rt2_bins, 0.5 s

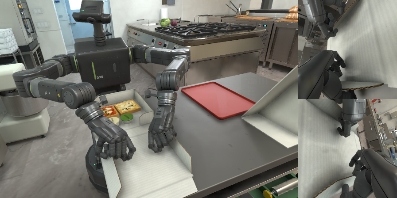R 744 -78 870, 30 -17 -94, 60 80 5, 29, tips 13 16 107, 16 77 108, 6 44 74, -10 40 65, -21 39 59. L 732 95 851, 33 21 -92, -51 86 2, 27, tips 16 -17 106, 16 -76 107, 6 -44 74, -10 -40 66, -21 -39 59. Base. Camera 1169 -99 1279, -85 28 -46, 34 94 -6

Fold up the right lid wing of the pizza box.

0 129 132 117 146 129 113 187 130 129 127 128 128 128 128 128 128 128 128 128 128 128 128 128 129 128 128 128 128 171 128 128 128 127 127 128 128 128 128 128 128 128 128 128 128 128 128 128
